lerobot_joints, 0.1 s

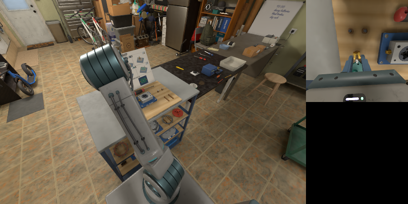R joints -12 30 -31 107 21 48 -33, 532 -100 60, -1 0 -100, 7 -100 0, 24. Torso joints 529. Base. Camera -12 101 643, 56 -43 -70, -61 -79 0
{"j1.pos": -12.3, "j2.pos": 30.4, "j3.pos": -31.3, "j4.pos": 107.3, "j5.pos": 20.6, "j6.pos": 48.3, "j7.pos": -33.4, "grip.pos": 22, "t1.pos": 529.1, "forward.pos": 0.0, "left.pos": 0.0, "turn_left.pos": 0.0}

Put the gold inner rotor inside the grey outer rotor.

{"j1.pos": -12.3, "j2.pos": 30.4, "j3.pos": -31.3, "j4.pos": 107.3, "j5.pos": 20.6, "j6.pos": 48.3, "j7.pos": -33.4, "grip.pos": 0, "t1.pos": 529.1, "forward.pos": 0.0, "left.pos": 0.0, "turn_left.pos": 0.0}
